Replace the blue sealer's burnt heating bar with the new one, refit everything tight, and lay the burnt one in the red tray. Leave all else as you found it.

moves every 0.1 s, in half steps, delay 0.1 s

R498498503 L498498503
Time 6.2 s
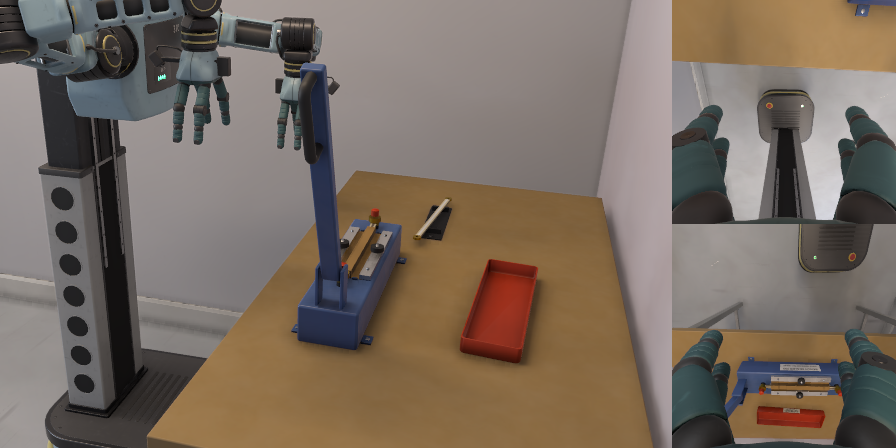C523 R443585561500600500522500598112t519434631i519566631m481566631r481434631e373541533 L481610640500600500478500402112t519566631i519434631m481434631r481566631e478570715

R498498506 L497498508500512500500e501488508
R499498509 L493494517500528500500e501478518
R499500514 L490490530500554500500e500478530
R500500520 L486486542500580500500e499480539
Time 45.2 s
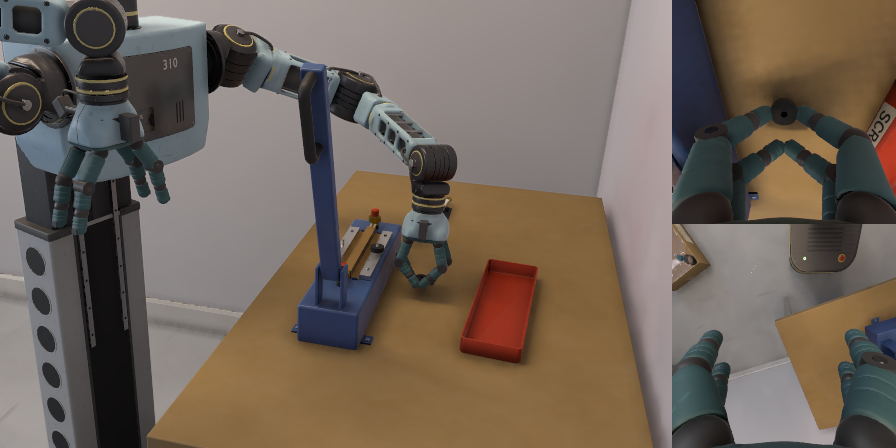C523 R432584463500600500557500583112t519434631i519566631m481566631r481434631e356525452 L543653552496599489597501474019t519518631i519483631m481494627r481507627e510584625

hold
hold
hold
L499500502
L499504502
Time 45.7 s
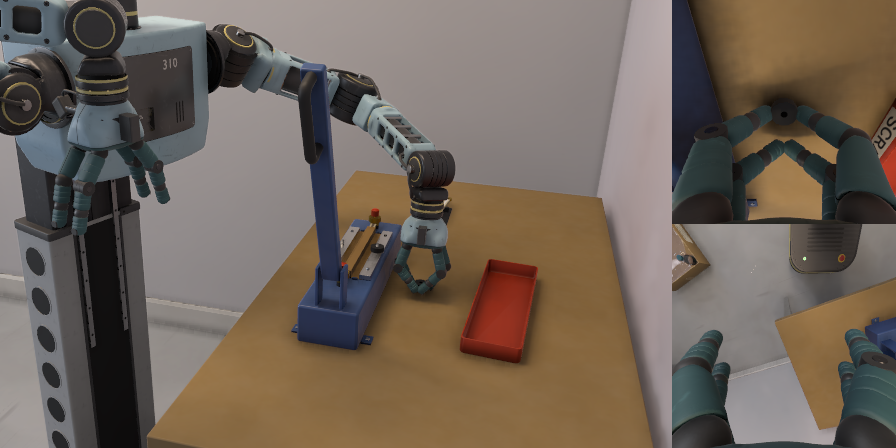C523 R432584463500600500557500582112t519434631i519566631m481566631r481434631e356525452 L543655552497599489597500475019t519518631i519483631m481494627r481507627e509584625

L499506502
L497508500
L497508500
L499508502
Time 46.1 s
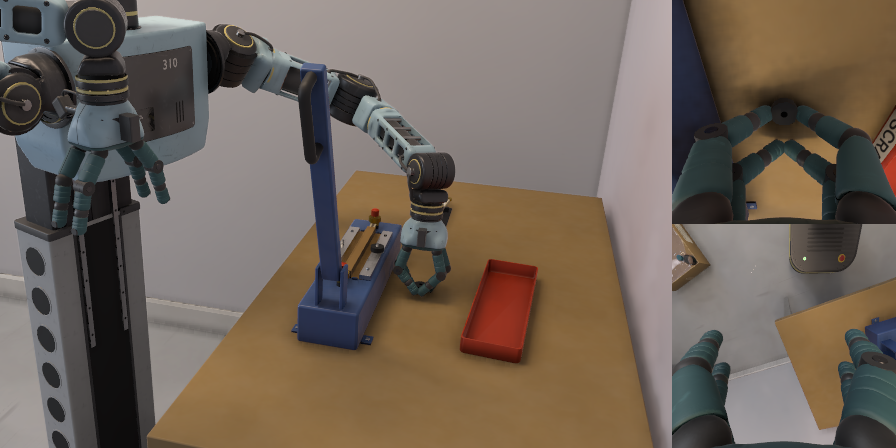C523 R432584463500600500557500582112t519434631i519566631m481566631r481434631e356525452 L543656552497599489597500475019t519518631i519483631m481494627r481507627e509585624

L499498502
hold
hold
hold
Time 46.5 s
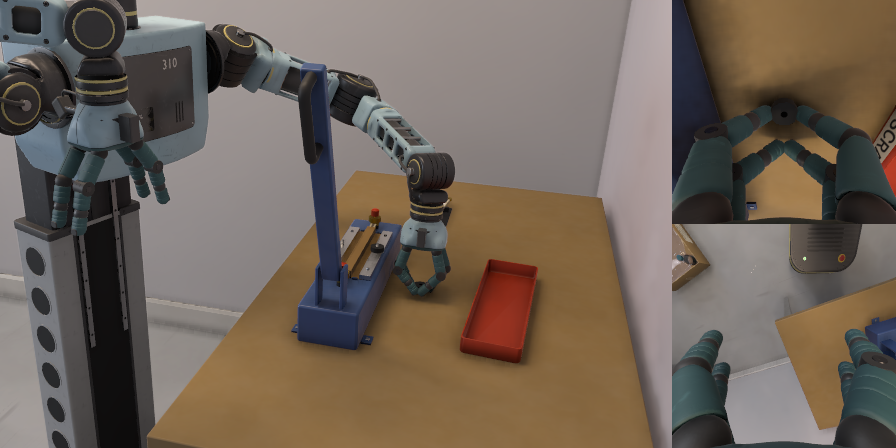C523 R432584463500600500557500582112t519434631i519566631m481566631r481434631e356525452 L543656552497599489597500475019t519518631i519483631m481494627r481507627e509585624

hold
hold
Lt500494498i500510496m500501499r500498499
Lt500499500i500502500m500501500r500499500
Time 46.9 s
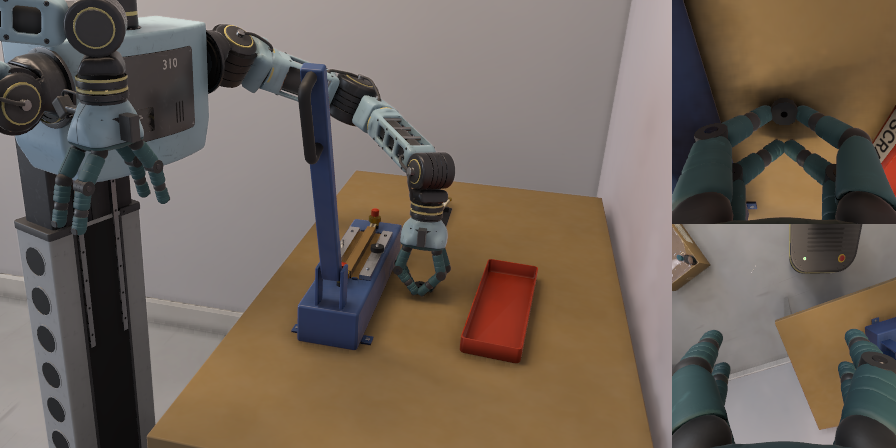C523 R432584463500600500557500583112t519434631i519566631m481566631r481434631e356525452 L543656552497599489597500475019t519518631i519483631m481494627r481507627e509585624

Lt500502500i500498500m500498500r500502500
Lt500504500i500496500m500496500r500504500
Lt500506500i500494500m500490501r500510501
Lt500506500i500494500m500488503r500512503
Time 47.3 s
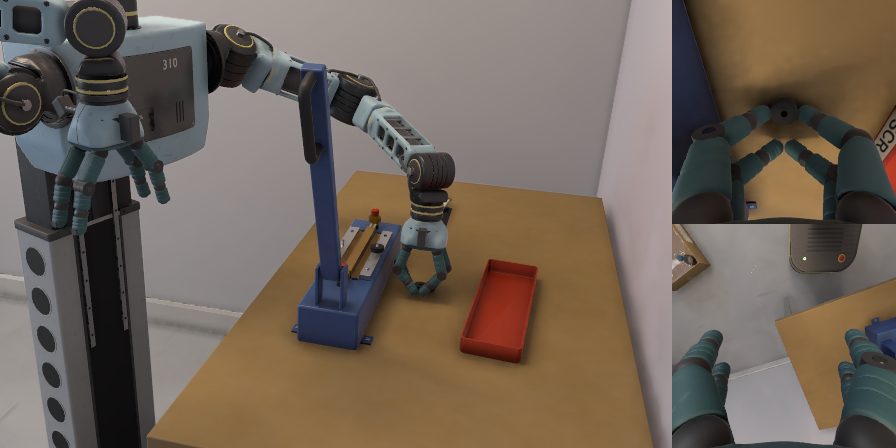C523 R432584463500600500557500582112t519434631i519566631m481566631r481434631e356525452 L543656552497599489597500475025t519521631i519479631m481491627r481510627e509585624

Lt500503500i500497500m500488503r500511503
Lm500491502r500508502
Lm500494501r500505501
Lm500497501r500504501
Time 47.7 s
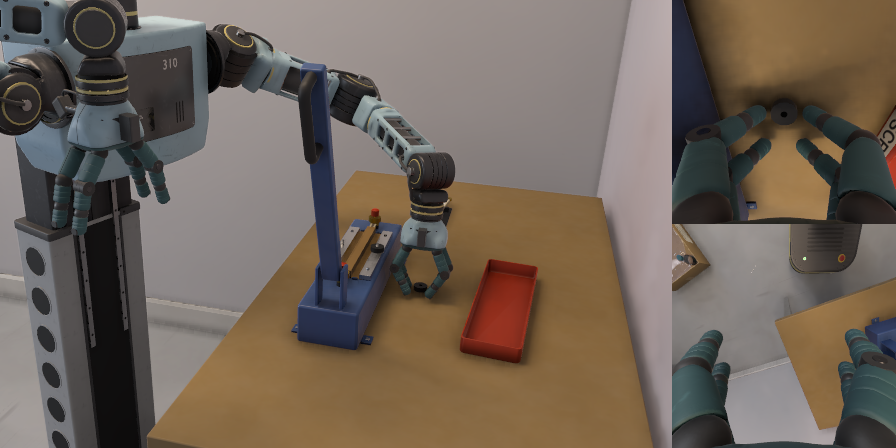C523 R432584463500600500557500582112t519434631i519566631m481566631r481434631e356525452 L543656552497599489597500475033t519525631i519475631m481478630r481521630e509585624

Lm500498501
hold
L497496500
L497484500
L499464502
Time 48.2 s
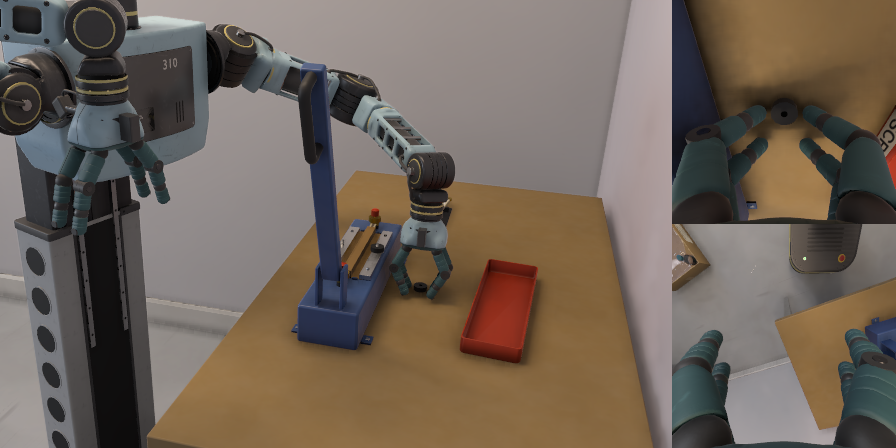C523 R432584463500600500557500582112t519434631i519566631m481566631r481434631e356525452 L543656552497599489597500475033t519525631i519475631m481475631r481524631e509585624

L500438500
L497416500500504500500
L494400501500514500500
L488404503500534500500
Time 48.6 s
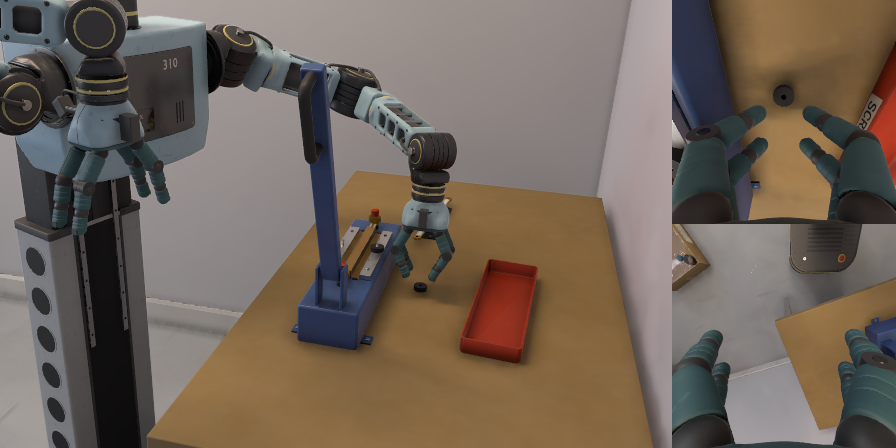C523 R432584463500600500557500582112t519434631i519566631m481566631r481434631e356525452 L543645552497599489596500474033t519525631i519475631m481475631r481524631e510582626

L481422506499564502500
L471446509500590500500
L467464511502610501500
L465472514502620501500
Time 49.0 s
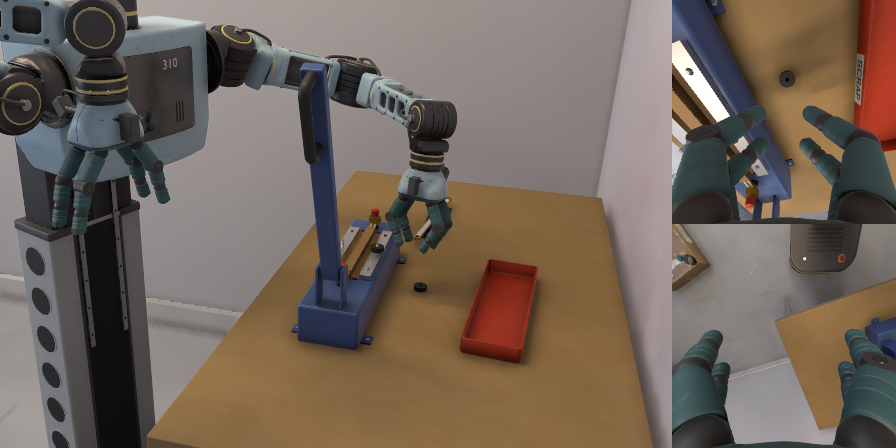C523 R432584463500600500557500582112t519434631i519566631m481566631r481434631e356525452 L539632553493599490578499438033t519525631i519475631m481475631r481524631e510577628

L468476516502624501500
L470478518500626500500
L473478520500626500500
L477478521499626502500
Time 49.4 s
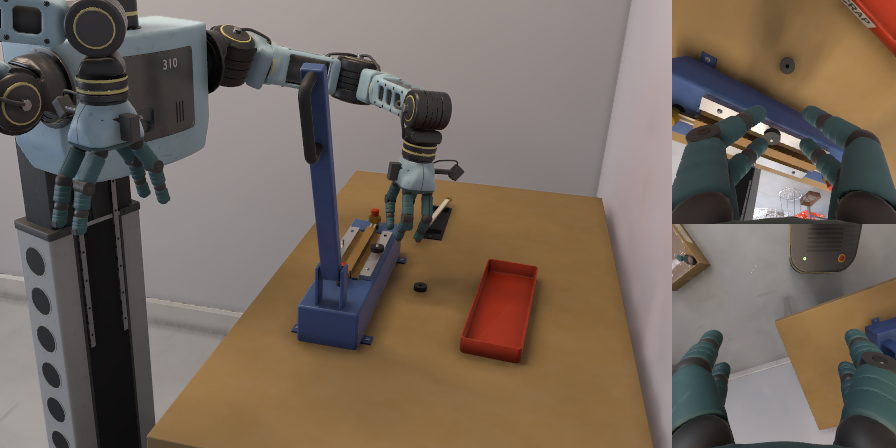C523 R432584463500600500557500582112t519434631i519566631m481566631r481434631e356525452 L534628556489599498515500401033t519525631i519475631m481475631r481524631e511576628

L480478520502626501500
L481482519502626501500
L483488517502626501500
L485492514500626500500
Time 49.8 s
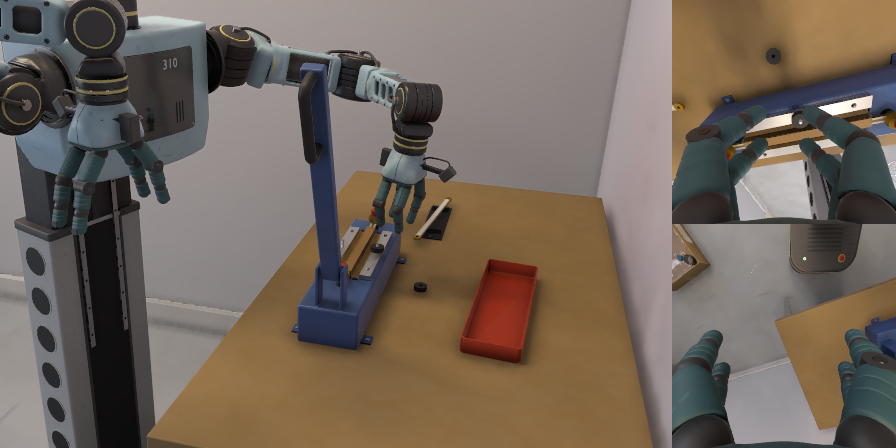C523 R432584463500600500557500582112t519434631i519566631m481566631r481434631e356525452 L530624559490599507442500419033t519525631i519475631m481475631r481524631e511574628

L486498509500626500500
L487504508500626500500e500490503
L491512506502626501500
L493516502502626501500
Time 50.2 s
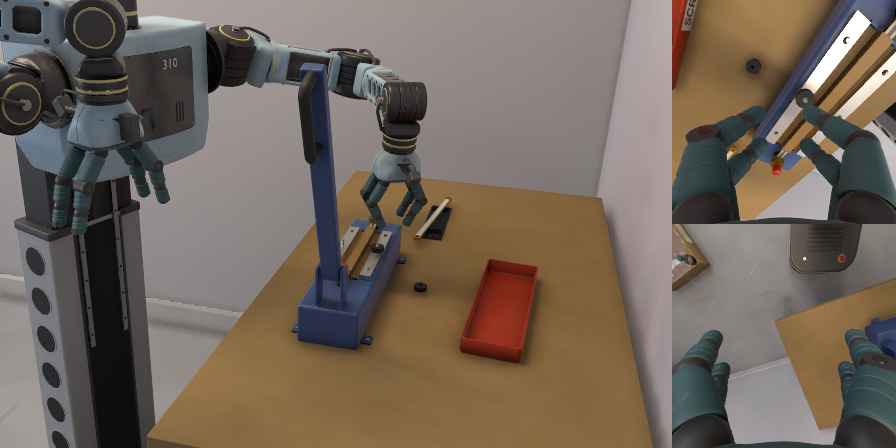C523 R432584463500600500557500582112t519434631i519566631m481566631r481434631e356525452 L528624561498599512402500482033t519525631i519475631m481475631r481524631e511573628

L494518498500626500500
L492520497500624500500
L490522493500620500500
L490526493500608500500
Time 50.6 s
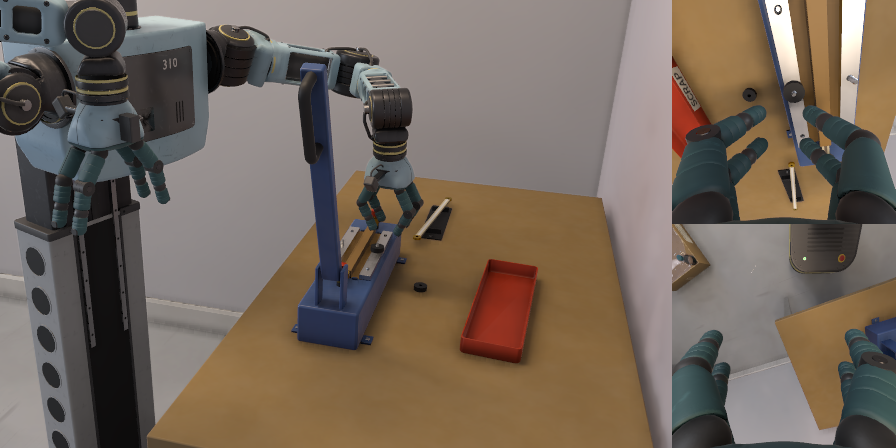C523 R432584463500600500557500582112t519434631i519566631m481566631r481434631e356525452 L528628560507599511416500555033t519525631i519475631m481475631r481524631e511573630

L493530492500582500500
L495532494500554500500
L495530496500528500500
L497524500
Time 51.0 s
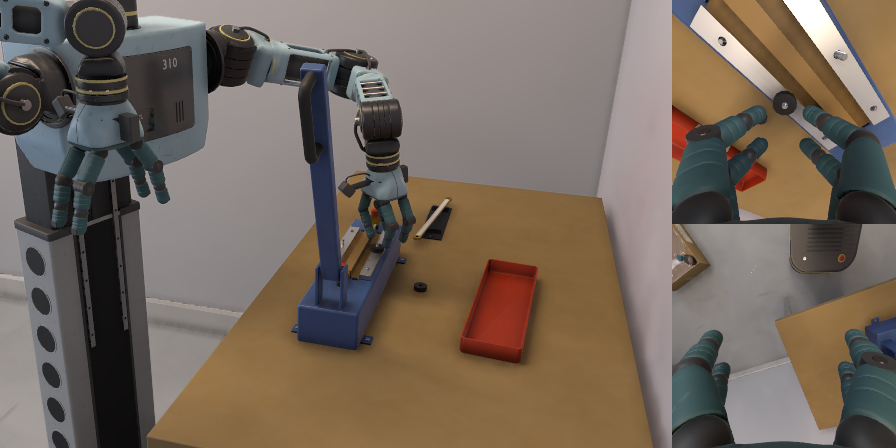C523 R432584463500600500557500582112t519434631i519566631m481566631r481434631e356525452 L527633559511599506451500587033t519525631i519475631m481475631r481524631e510574631

L499514502
hold
hold
hold
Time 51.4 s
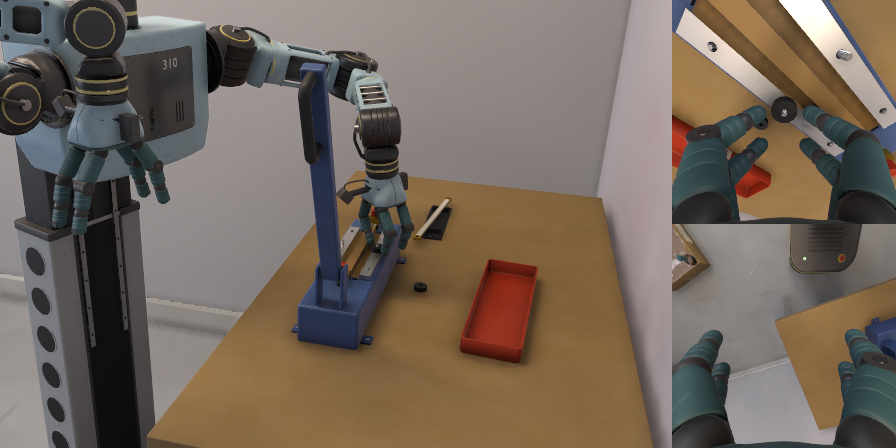C523 R432584463500600500557500582112t519434631i519566631m481566631r481434631e356525452 L527636559511599506453500588033t519525631i519475631m481475631r481524631e510574631

L497502500t500495500i500505500m500505500r500495500
L497504500
Lt500495500i500505500m500505500r500495500
Lt500495500i500505500m500505500r500495500
Lt500499500i500502500m500502500r500498500
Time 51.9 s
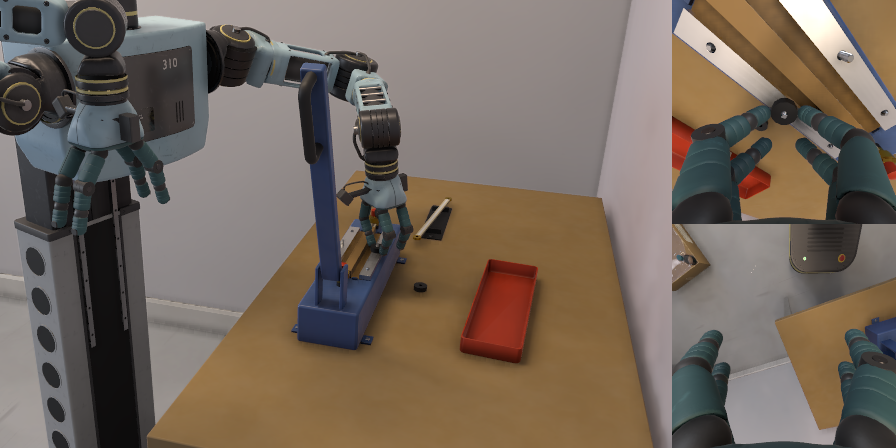C523 R432584463500600500557500582112t519434631i519566631m481566631r481434631e356525452 L526637559511599506453500588023t519520631i519480631m481481631r481519631e510575631

L499498502500492500500t500488495i500519492m500518492r500482492
L495500506500452500500t500477489i500535481m500533482r500467482
L489500512500406500500t500474486i500539475m500534477r500466477
L483498513500374500500t500476488i500536479m500522486r500478486
L480496510500362500500t500477490i500535480m500521487r500479487
